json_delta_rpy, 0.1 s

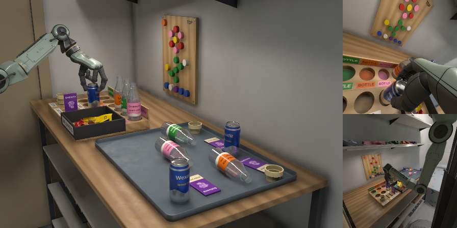R 495 -219 135, -2 -2 -100, 27 -96 1, 45, tips 20 22 149, 31 86 150, 8 86 150, -14 52 67. Base. Camera -825 -1163 523, 87 38 -31, 40 -92 0

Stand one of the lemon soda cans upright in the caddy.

{"arm": {"position": {"x": 0.3, "y": 0.3, "z": -5.8}, "grip": 0.26}}
